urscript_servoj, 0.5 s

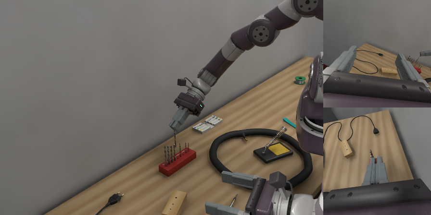R joints -3 58 59 25 -100 -53 -134, 566 12 154, 22 80 -56, 97 -26 2, 3. L joints 102 64 32 119 -96 -81 149, 247 368 251, 100 5 -7, 5 -100 7, 94. Torso joints 917. Camera 13 945 796, 48 -75 -46, -86 -51 -7
servoj([-0.0473, 1.0145, 1.0281, 0.4293, -1.7515, -0.9265, -2.3342]) # right
rq_move(246) # right
servoj([1.7847, 1.1152, 0.5536, 2.0791, -1.6700, -1.4180, 2.6039]) # left
rq_move(0) # left
set_torso([0.917])

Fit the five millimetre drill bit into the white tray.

servoj([0.1111, 0.7865, 1.0513, 0.5593, -2.0937, -0.8409, -2.1973]) # right
rq_move(254) # right
servoj([1.7842, 1.1120, 0.5530, 2.0819, -1.6696, -1.4183, 2.6052]) # left
set_torso([0.916])
